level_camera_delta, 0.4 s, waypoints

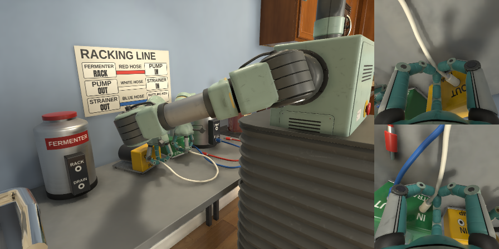R -28 363 941, -3 100 3, -71 0 -70, 7, tips 0 -12 132, 9 6 131, -9 6 131. L -130 362 817, 1 100 -1, -67 0 -74, 5, tips 0 11 132, 4 -8 130, -10 -5 132. Base. Camera 410, -1 24 97, 100 4 0

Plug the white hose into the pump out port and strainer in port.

R504499497501500501493t500513491i486491488m516490486 L506499497500500500495t500487491i490511489m517509486 B500500500
